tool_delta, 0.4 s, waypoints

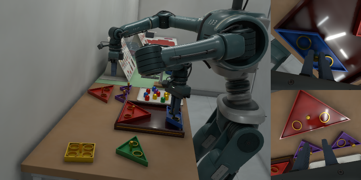R -84 394 1424, 0 100 0, 12 0 99, 28. L 201 447 1094, -1 100 -1, -52 0 86, 12. Base. Camera 517, 2 32 95, 100 -8 0

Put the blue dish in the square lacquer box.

L500500518500500500488
